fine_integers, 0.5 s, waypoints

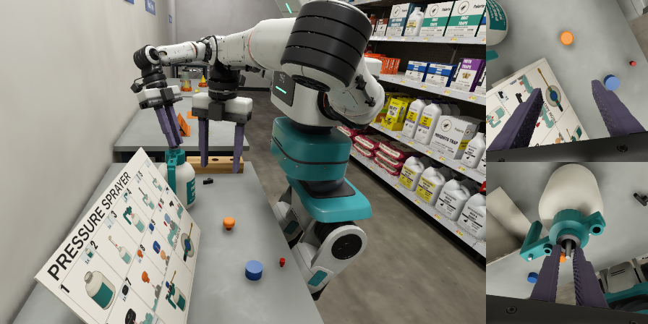R 456 -48 226, -29 28 -91, -69 -72 0, 18. L 336 168 247, 0 0 -100, -90 43 -1, 71. Base. Camera 399 787 536, -17 -90 -41, -98 16 6
45553,-4833,22610,-27189,10982,5788,1839,33571,16794,24714,-16776,26541,-104,7128,0,0,0

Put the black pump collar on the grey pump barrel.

46866,-6706,25207,-27485,10385,5572,1839,33572,16794,24711,-16790,26542,-98,7128,1,-1,0
